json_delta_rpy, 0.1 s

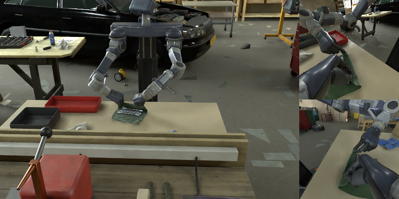R 464 -149 890, -52 13 -84, 24 97 0, 0, tips 14 39 125, 17 51 126, 6 45 63, -10 43 56, -22 42 51. L 498 -7 890, -46 8 -88, 24 97 -3, 0, tips 15 -40 125, 24 -49 125, 5 -50 125, -10 -43 56, -22 -42 51. Base. Camera 2229 151 1744, -90 -5 -43, -6 100 -1

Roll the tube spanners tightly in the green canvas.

{"right": {"position": {"x": 0.5, "y": 0.1, "z": 0.3}}}
